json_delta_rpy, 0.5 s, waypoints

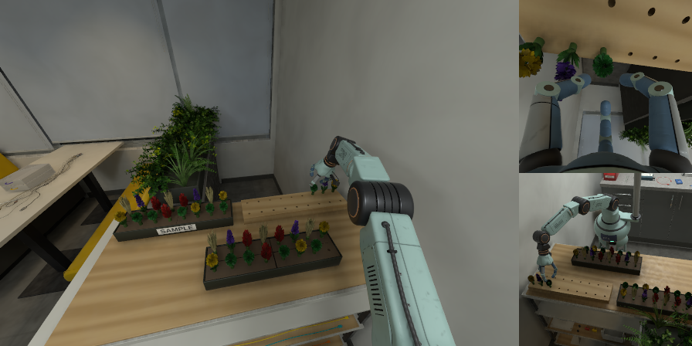R 721 -231 149, 42 8 -90, 30 93 22, 50, tips 0 -33 147, 28 16 147, -29 17 147. Base. Camera 61 192 660, 82 -16 -54, -19 -98 0

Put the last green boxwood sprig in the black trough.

{"arm": {"position": {"x": 1.5, "y": -3.3, "z": -28.0}, "rotation": {"roll": -0.1, "pitch": -0.6, "yaw": 0.0}, "thumb": {"thumb_x": 0.0, "thumb_y": -0.2, "thumb_z": 0.1}, "index": {"index_x": 0.3, "index_y": 0.2, "index_z": 0.1}, "middle": {"middle_x": 0.2, "middle_y": -0.7, "middle_z": 0.3}}, "base": {"forward": 0.1, "left": 0.1, "turn_left": 0.0}}
